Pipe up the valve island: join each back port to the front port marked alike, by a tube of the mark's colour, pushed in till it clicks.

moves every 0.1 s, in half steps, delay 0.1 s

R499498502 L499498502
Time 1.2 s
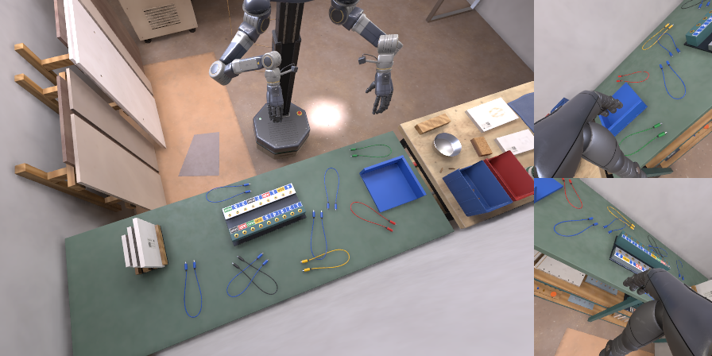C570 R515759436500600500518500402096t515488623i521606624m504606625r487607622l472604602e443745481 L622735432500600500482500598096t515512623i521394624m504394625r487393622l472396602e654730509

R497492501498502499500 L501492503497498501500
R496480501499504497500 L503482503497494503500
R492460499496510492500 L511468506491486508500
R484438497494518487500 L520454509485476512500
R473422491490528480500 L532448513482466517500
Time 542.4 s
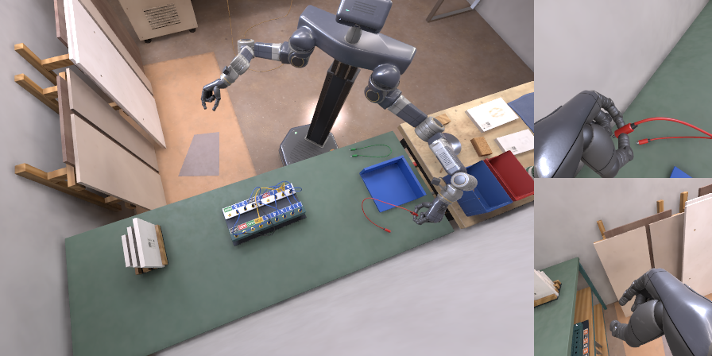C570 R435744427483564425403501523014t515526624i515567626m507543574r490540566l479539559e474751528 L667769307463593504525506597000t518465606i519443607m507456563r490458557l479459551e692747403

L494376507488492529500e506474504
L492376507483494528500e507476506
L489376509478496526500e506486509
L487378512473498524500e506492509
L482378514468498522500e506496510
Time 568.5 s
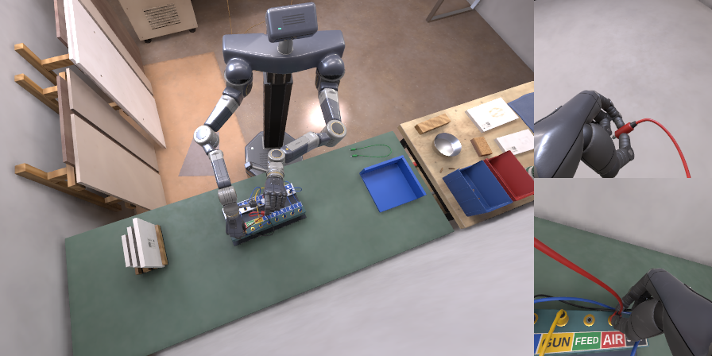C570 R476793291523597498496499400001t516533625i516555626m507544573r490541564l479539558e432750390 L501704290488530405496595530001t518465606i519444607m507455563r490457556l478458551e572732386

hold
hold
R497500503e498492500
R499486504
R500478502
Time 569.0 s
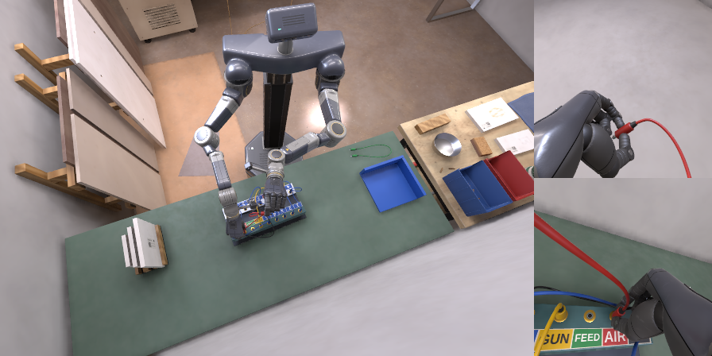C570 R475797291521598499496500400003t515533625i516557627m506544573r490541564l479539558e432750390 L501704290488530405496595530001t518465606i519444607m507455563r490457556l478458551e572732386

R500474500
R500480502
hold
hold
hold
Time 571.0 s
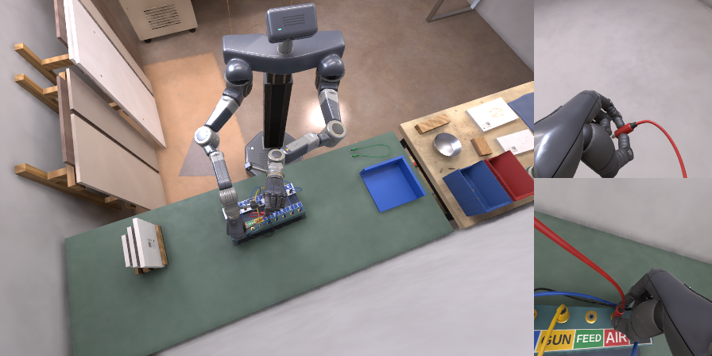C570 R476796291522598499496500400002t515533625i516556627m507544573r490541564l479539558e433750389 L501704290488530405496595530001t518465606i519444607m507455563r490457556l478458551e572732386

R497498503
hold
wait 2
Rt500503499i500497499r500500501l500500501
Rt501499499i500504499m500500501r500500502
Rt500497500i499508499m500500502l500500502
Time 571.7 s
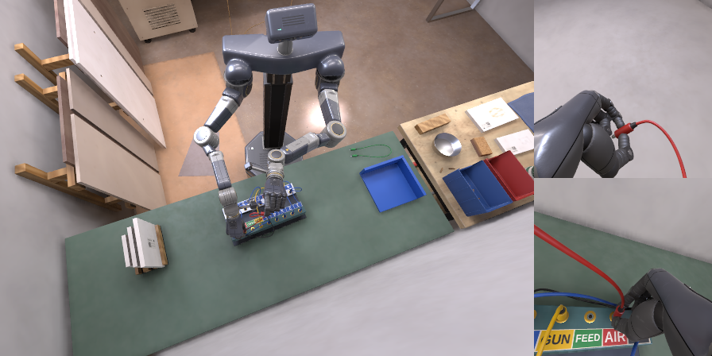C570 R476796291522598500496500400003t515532625i516557627m507544573r490541564l479539558e432750390 L501704290488530405496595530001t518465606i519444607m507455563r490457556l478458551e572732386

Rt500496500i499508499
Rt500497500i499507499
Ri500503500r500499501
Ri500501500
Rm499499500
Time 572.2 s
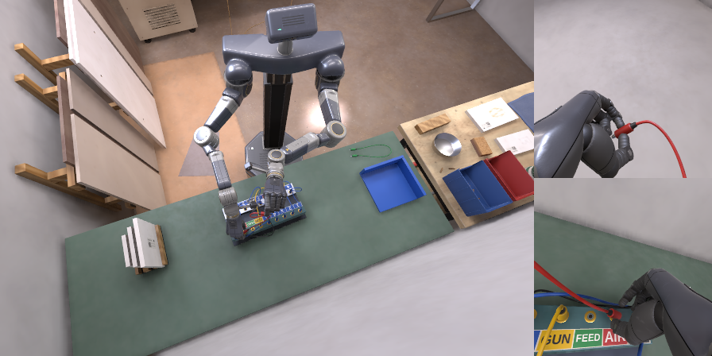C570 R476796291522598499496500400011t515529624i515565625m507544575r490540566l479539560e432750390 L501704290488530405496595530001t517465606i519444607m507455563r490457556l478458551e572732386

Rr500500501
hold
hold
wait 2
R501498504
R506496508500500502500r500501500
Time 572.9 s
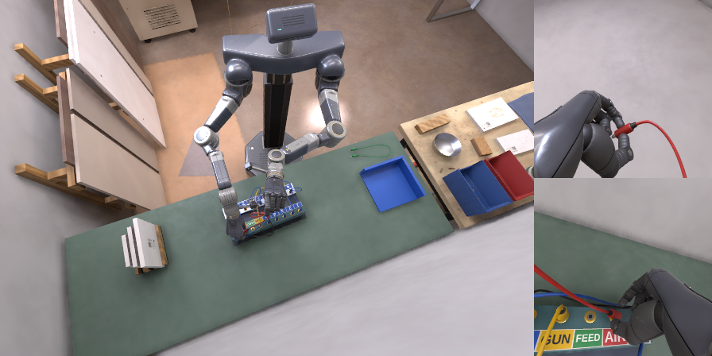C570 R476796291522598500496500400010t515529624i515565625m506543575r490540567l479539560e432750390 L501704290488530405496595530001t517465606i519444607m507455563r490457556l478458551e572732386

R510492508
R512490509500500502500
R512488511499500504500
R512490511e498486498
R508492510500500502500
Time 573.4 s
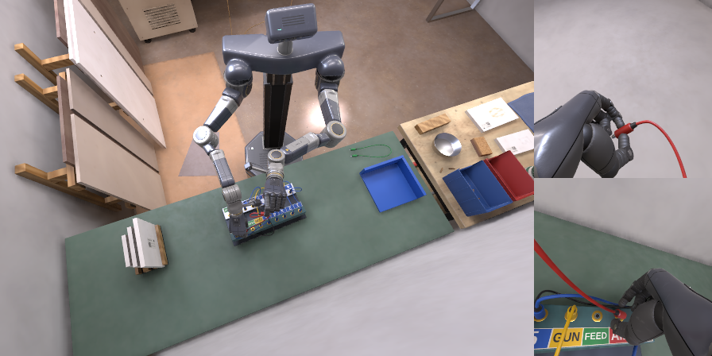C570 R479794293519598499496500400010t515529624i515565625m506543575r490541566l479539560e432749390 L501704290488530405496595530001t517465606i519444607m507455563r490457556l478458551e572732386

R506492508500500502500
hold
hold
hold
R499498504t500505500i500496500
R499496504
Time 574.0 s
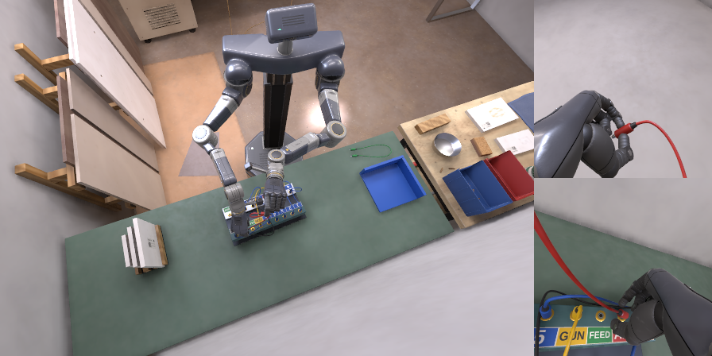C570 R480793294518598499496500400010t515529624i515565625m506543575r490541566l479539560e432747389 L501704290488530405496595530001t517465606i519444607m507455563r490457556l478458551e572732386

Rt500505500i500495500
Rt500505500i500495500m500501500
Rt500504500i500495500
Rt500501500i500499500
Rt501505498i501494498m500500499r500500498l500500499
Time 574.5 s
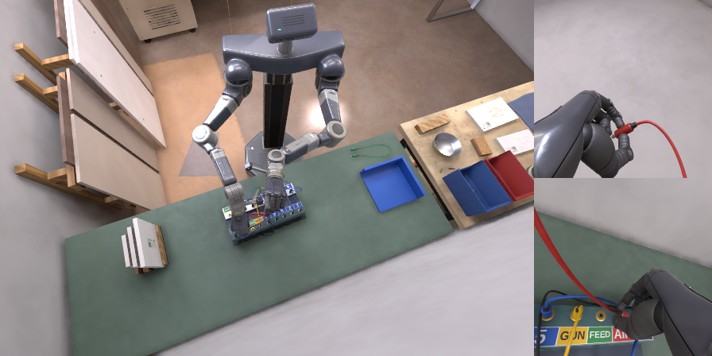C570 R480792294518598499496500400000t515536624i516557626m506544574r490541566l479539560e431747389 L501704290488530405496595530001t517465606i519444607m507455563r490457556l478458551e572732386

Rt500502500i500498500m501500500r500499500l501500500
Rt500504499i500496499m500500499r500500499l500500499
Rt500507498i501493498m500500497r500500498l500500498
Rt500498500i500501500m500500501r500500501l500500501 Lt503484491i503514492
Rt500498501m500500501r500500501l500500501
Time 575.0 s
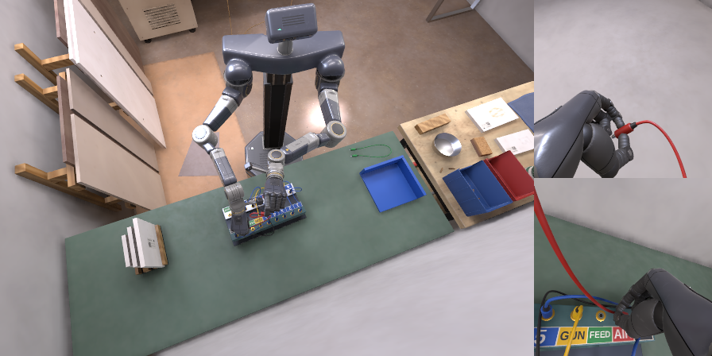C570 R480792294518598499496500400000t515541623i517552624m506544572r490540565l478539558e431747389 L501704290488530405496595530001t517465606i519444607m507455563r490457556l478458551e572732386

hold
hold
hold
hold
Rt500491500i499509500
Rt500488500i499512500
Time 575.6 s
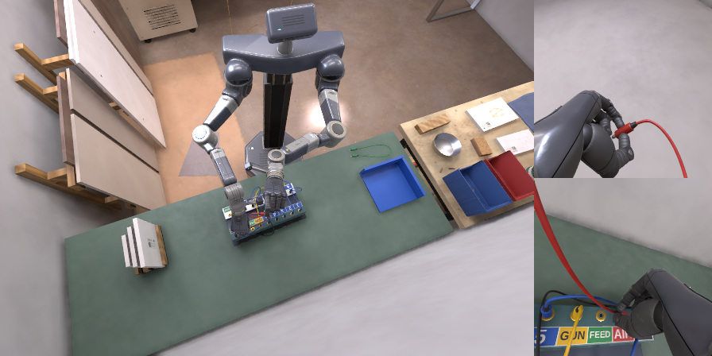C570 R480792294518598499496500400000t515538624i516555625m506544574r490540566l478539560e431747389 L501704290488530405496595530001t518465606i519444607m507455563r490457556l478458551e572732386

hold
hold
hold
hold
hold
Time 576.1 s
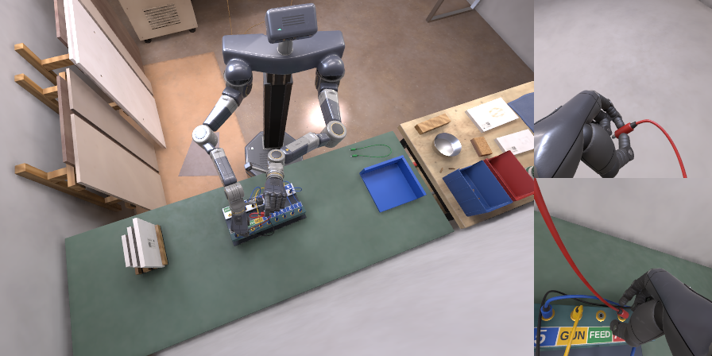C570 R480792294518598499496500400014t515527624i515567625m506544574r490540566l478539560e431747389 L501704290488530405496595530001t518465606i519444607m507455563r490457556l478458551e572732386

hold
hold
L497498503
R498496502 L497490503
R498490502 L495478503
R495482503 L495464503
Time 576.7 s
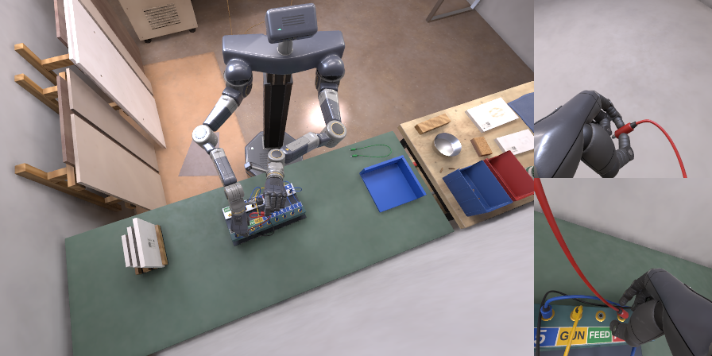C570 R480792294518598499496500400014t515526624i515567625m506544574r490540566l478539560e431747389 L501703290488530405496595530001t518465606i519444607m507455563r490457556l478458551e572732386

R491474504 L493450503
R481470504500500498500 L493440505
R472468504501500496500 L493434505
R465470502499500496500 L493436505e482460506
R458472503499500494500 L489438504
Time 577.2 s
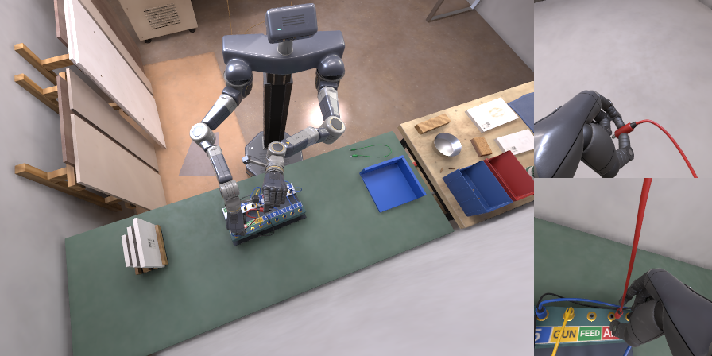C570 R476784295520598499496500400014t515526624i515567625m506544574r490540566l478539560e429744390 L500688290488530405496595531001t518465606i519444607m507455563r490457556l478458551e568725387

R458476503 L487444505
R462478504501500496500 L482454506
R472482504499500496500 L482468506
R481488502 L487482505
R491494502 L491492504
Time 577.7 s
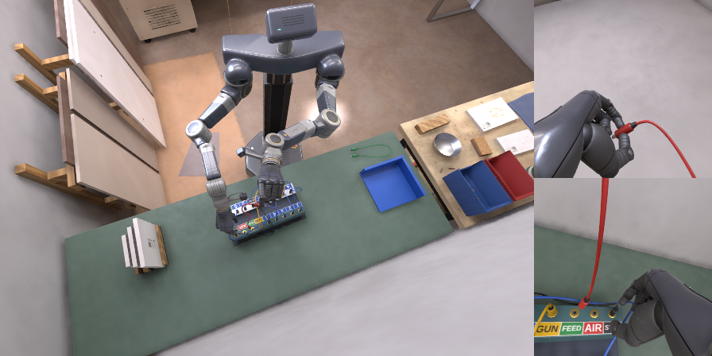C570 R467778295524597499496500400014t515526624i515567625m506544574r490540566l478539560e425743393 L496675291488530405497595531001t518465606i519444607m507455563r490457556l478458551e561716390

R496498501
hold
hold
hold
hold
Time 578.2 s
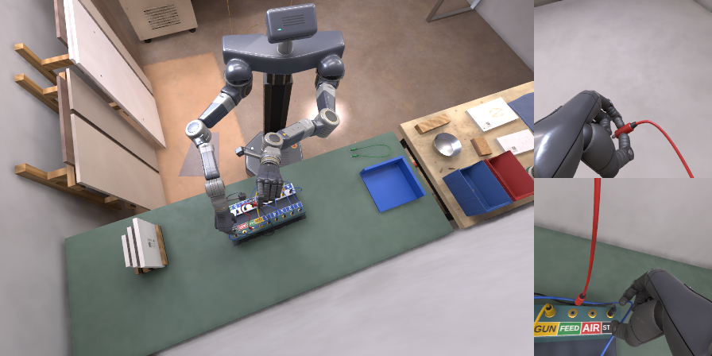C570 R466778295524597499496500400014t515526624i515567625m506544574r490540566l478539560e425743393 L496675291488530405497595530001t518465606i519444607m507455563r490457556l478458551e560716390

hold
hold
hold
hold
hold
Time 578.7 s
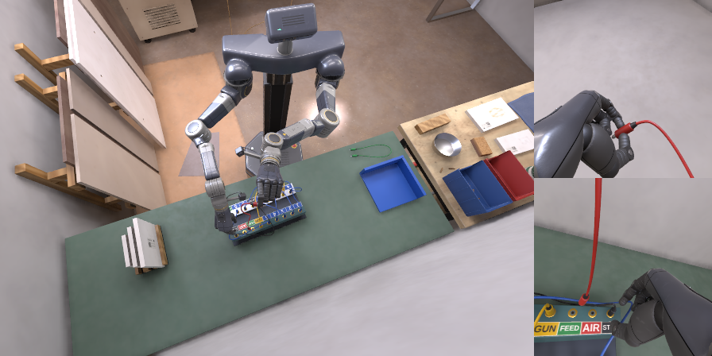C570 R466778295524597499496500400014t515526624i515567625m506544574r490540566l478539560e425743393 L496675291488530405497595530001t518465606i519444607m507455563r490457556l478458551e560716390

hold
hold
hold
hold
hold
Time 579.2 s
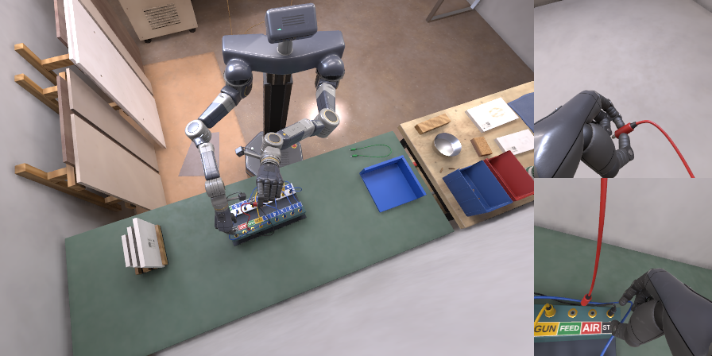C570 R466778295524597499496500400014t515526624i515567625m506544574r490540566l478539560e425743393 L496675291488530405497595530001t518465606i519444607m507455563r490457556l478458551e560716390

hold
hold
hold
hold
hold
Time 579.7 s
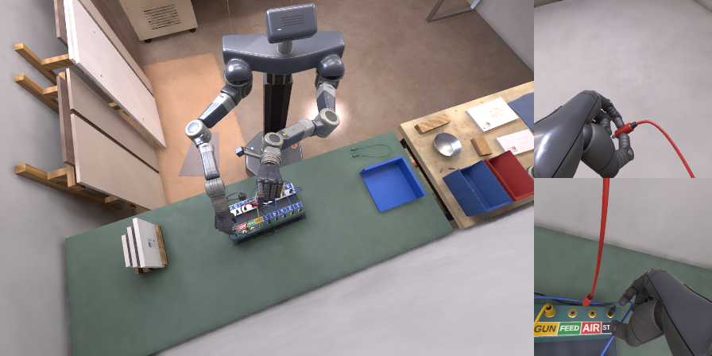C570 R466778295524597499496500400014t515526624i515567625m506544574r490540566l478539560e425743393 L496675291488530405497595530001t518465606i519444607m507455563r490457556l478458551e560716390

hold
hold
hold
hold
R506502501501500496500
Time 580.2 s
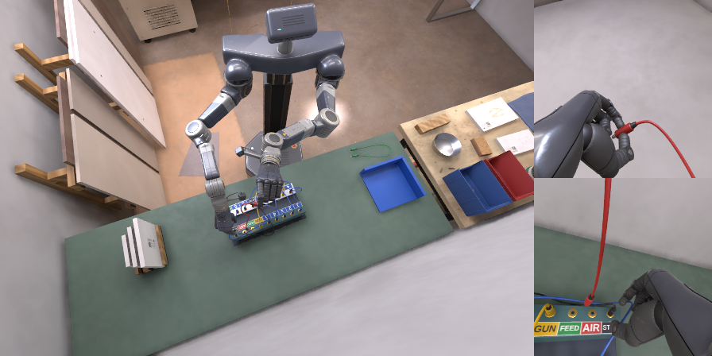C570 R466778295524597499496500400014t515526624i515567625m506544574r490540566l478539560e425743393 L496675291488530405497595530001t518465606i519444607m507455563r490457556l478458551e560716390

R515504499502500492500e508500494
R526508496503500488500e512502492
R532510493502500484500
R530508494501500486500
R525504497500500492500
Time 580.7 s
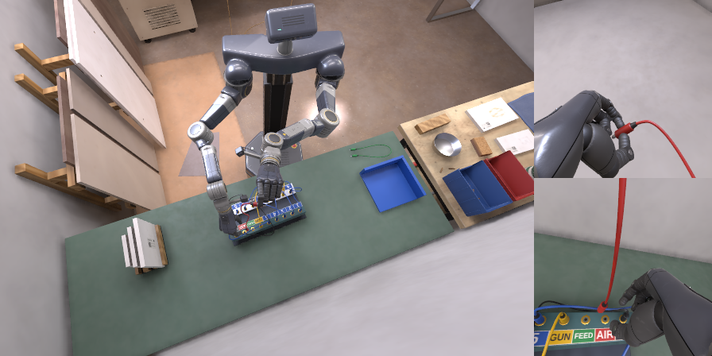C570 R473780293533594501496502400014t515526624i515567625m506544574r490540566l478539560e427745392 L496675291488530405497595530001t518465606i519444607m507455563r490457556l478458551e560716390

R522500501
R518498502
R514496501
R510496500
R506498501
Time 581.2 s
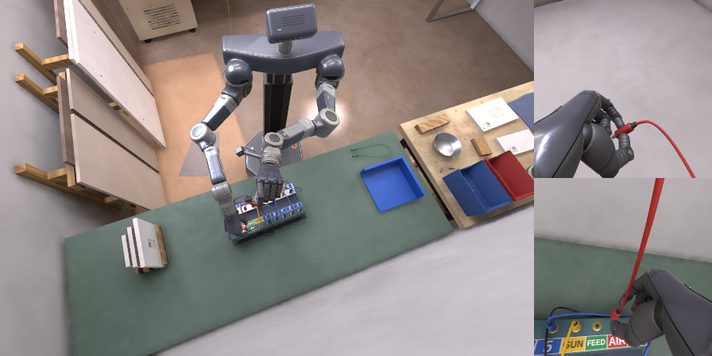C570 R479780293535594501496502400014t515526624i515567625m506544574r490540566l478539560e429746390 L496675291488530405497595530001t518465606i519444607m507455563r490457556l478458551e560716390

hold
hold
hold
R493500503t500506500i500496500
R490500500
hold
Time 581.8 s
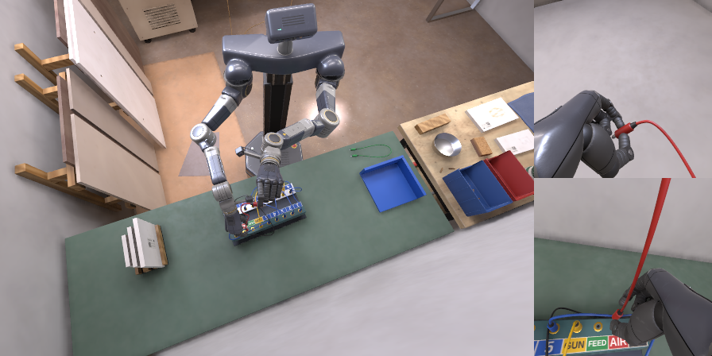C570 R479780293535594501496502400011t515529624i516566625m506544574r490540566l478539560e430746390 L496675291488530405497595530001t518465606i519444607m507455563r490457556l478458551e560716390

Rt500505500i500496500
Rt500504500i500496500
Rt500504500i500496500
Rt500504500i500496500
Ri501496500
